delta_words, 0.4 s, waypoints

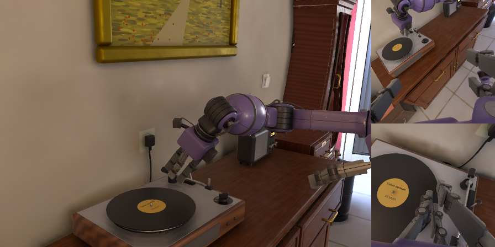R -26 387 959, -49 81 31, 53 0 85, 4. L 280 224 538, -19 58 79, 97 0 24, 128. Camera 551, 0 24 97, 100 -2 0

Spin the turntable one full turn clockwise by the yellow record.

R left 97 down 11 away 2 tipaway 1 ccw 3 tipleft 1 open 3 L right 0
